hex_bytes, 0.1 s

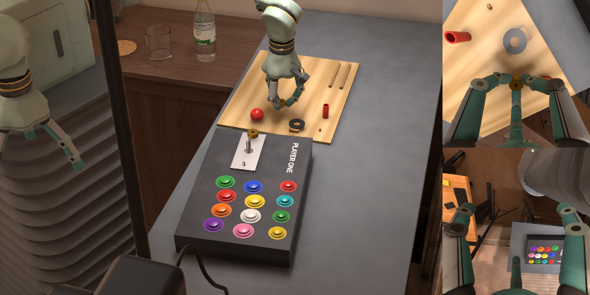R -364 748 944, 0 100 0, 67 0 74, 142, tips 0 -82 147, 71 41 147, -71 41 147. L 106 974 1426, 0 100 0, -48 0 -88, 19, tips 0 17 146, 15 -8 146, -16 -9 146. Base. Camera 1022, -3 61 79, 100 5 0

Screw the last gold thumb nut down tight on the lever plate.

8008008008008008000008008008008008008008008008007FE8627C4801801713F768008008008007F580C800800800800800800
